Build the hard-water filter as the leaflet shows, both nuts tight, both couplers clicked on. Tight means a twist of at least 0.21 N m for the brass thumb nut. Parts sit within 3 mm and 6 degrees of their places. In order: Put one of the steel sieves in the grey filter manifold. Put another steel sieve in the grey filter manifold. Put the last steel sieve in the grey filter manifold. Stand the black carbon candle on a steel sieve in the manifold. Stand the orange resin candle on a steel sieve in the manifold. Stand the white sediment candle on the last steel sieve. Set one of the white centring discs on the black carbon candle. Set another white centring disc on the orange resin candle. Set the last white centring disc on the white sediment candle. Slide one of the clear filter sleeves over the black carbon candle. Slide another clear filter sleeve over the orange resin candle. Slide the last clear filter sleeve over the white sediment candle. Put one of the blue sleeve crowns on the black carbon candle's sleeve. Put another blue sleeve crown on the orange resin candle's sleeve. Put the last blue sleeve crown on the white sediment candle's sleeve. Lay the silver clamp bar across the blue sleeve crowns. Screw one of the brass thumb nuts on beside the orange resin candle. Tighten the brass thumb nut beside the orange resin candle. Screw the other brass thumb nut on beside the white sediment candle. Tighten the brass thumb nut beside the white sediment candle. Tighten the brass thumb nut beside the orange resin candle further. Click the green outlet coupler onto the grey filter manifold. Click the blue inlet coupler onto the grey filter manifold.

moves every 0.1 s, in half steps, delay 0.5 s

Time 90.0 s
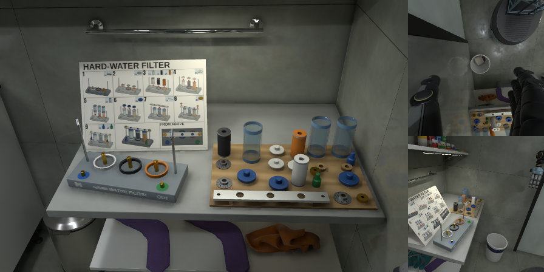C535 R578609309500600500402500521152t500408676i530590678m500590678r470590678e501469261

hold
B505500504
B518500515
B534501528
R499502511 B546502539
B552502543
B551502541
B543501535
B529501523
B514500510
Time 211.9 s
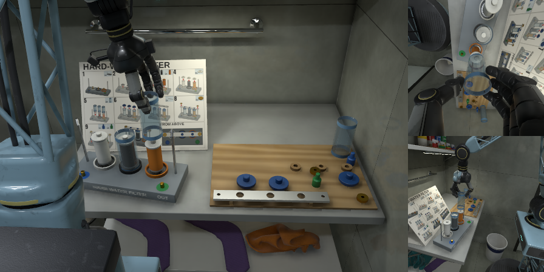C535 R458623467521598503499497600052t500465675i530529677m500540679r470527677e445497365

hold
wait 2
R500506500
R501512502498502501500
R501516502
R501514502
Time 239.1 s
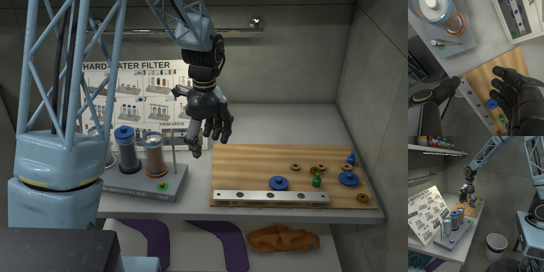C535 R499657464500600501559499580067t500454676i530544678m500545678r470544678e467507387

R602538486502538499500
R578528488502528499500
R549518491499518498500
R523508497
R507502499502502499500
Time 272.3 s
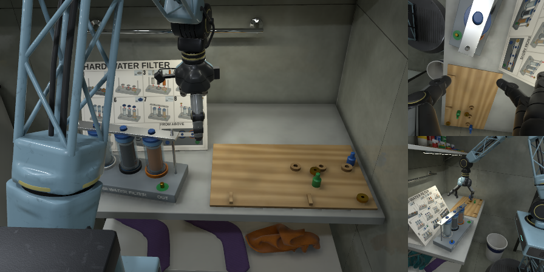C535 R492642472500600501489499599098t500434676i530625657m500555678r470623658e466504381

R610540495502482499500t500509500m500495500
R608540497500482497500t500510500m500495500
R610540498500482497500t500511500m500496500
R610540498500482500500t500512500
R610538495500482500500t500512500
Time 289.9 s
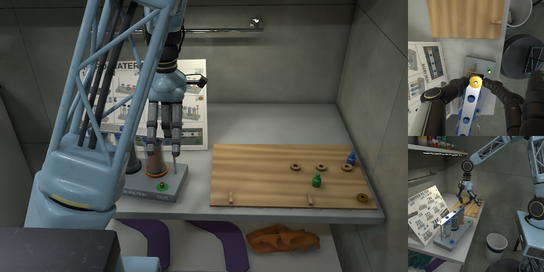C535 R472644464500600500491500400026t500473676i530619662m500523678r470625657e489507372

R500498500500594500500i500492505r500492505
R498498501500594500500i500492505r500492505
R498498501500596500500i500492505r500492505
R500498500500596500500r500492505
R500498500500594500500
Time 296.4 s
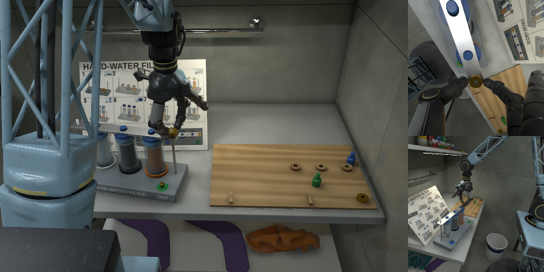C535 R473644465500600500547500588031t500472676i530619662m500526678r470624658e459501376

R500500500500408500500i500504496
R503500500500406500500
R500500500500406500500i500503497
R500500500500408500500
R500500500500408500500
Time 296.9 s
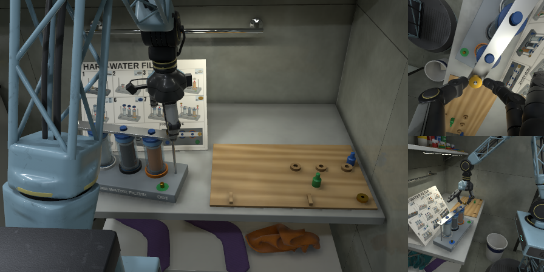C535 R472644465500600501468499595031t500471676i530621660m500526678r470624657e463501375

R500498497500406500500
R499500498500406500500i500503497
R500500500500408500500e533506496
R500500500500408500500
R502500499500406500500i500503497
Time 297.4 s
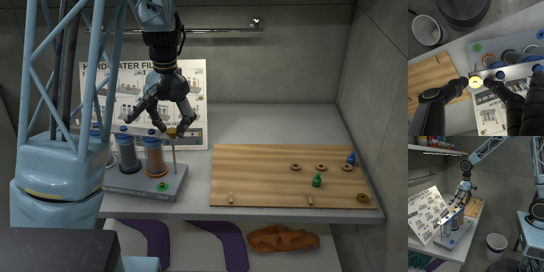C535 R472644465500600500408500538031t500471676i530621661m500526678r470624657e469502375

R499500498500404500500
R500500500500402500500i500503497
R502500499500402500500i500506494
R502500499500414500500
R500500500500430500500
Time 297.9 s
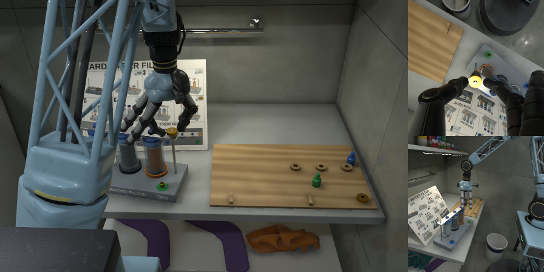C535 R472644464500600500410500456032t500471676i530619662m500526678r470624657e477503373

R500500500500450500500
R500502500500464500500e533512496
R502500499500480500500
hold
hold
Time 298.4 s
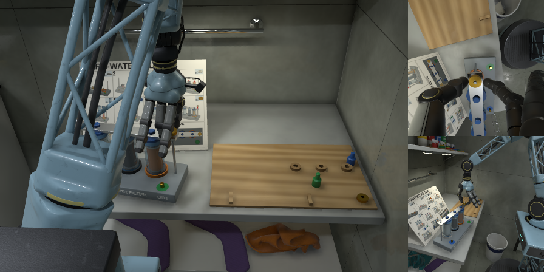C535 R472644464500600500473500404032t500471676i530619662m500526678r470624657e485506372

R498500501500500500500
Rm500499500
R500500500500502500500t500503500m500495500
R499500498500504500500t500504500m500494500
R500500500500506500500
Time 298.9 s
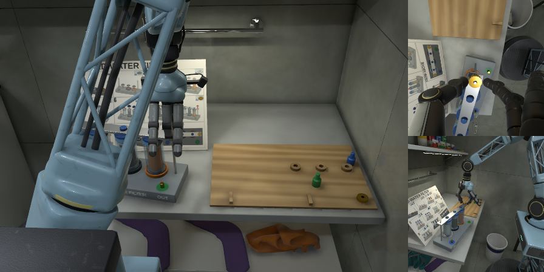C535 R472644464500600500496500400032t500471676i530619662m500526678r470624657e491508371

R500500500500508500500t500501500m500498499
R500500500500520500500t500505498i500504497m500490496r500498501
R500500500500536500500t500510496i500499500m500482493r500494505
R500500500500558500500t500513496i500495504m500480492r500491507
R498500501500580500500t500512496i500492506r500492506
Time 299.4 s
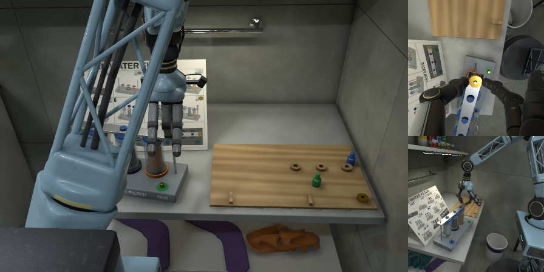C535 R472644464500600500494500400026t500473676i530619662m500522679r470624657e491508371

R500500500500592500500t500513496i500492506m500480492r500495504
R500500500500596500500i500492505r500498501
R500498500500596500500i500492505
R500500500500594500500i500492505
R500500500500594500500i500492505r500495503
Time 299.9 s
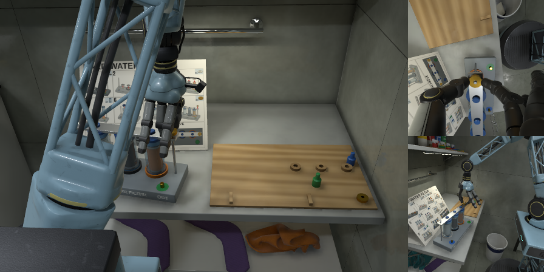C535 R472644464500600500462500408023t500474675i530617664m500521678r470613667e487507372

R500498500500594500500r500493504
R500498500500596500500
R500500500500596500500
R500500500500594500500r500496502
R500498500500590500500
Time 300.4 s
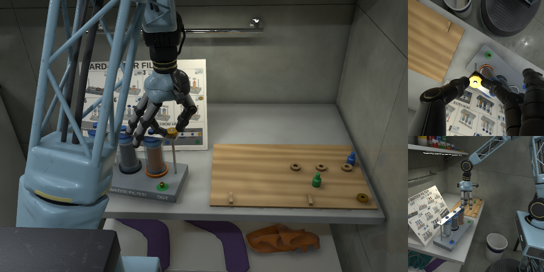C535 R472644465500600500405500469023t500474675i530605672m500521678r470609670e477504373

R500498500500590500500
R500500500500590500500r500497501e487498503
R500500500500590500500
R500498500500590500500
R499498498500590500500t500512496r500497501
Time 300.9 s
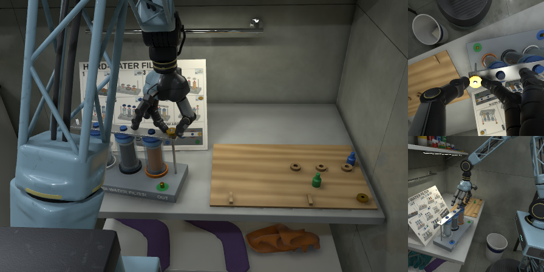C535 R472644465500600500415500552023t500474675i530600675m500521678r470601674e470502375

R499500498500590500500
R499500498500590500500
R499498498500590500500
R499498498500590500500
R499500498500590500500
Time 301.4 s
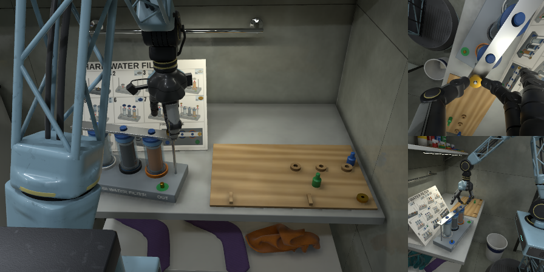C535 R472644465500600500480500598023t500474675i530600675m500521678r470597675e465502376

R499500498502590499500
R499498498502590499500
R499498498500590500500
R499500498500590500500
R499498498500592500500
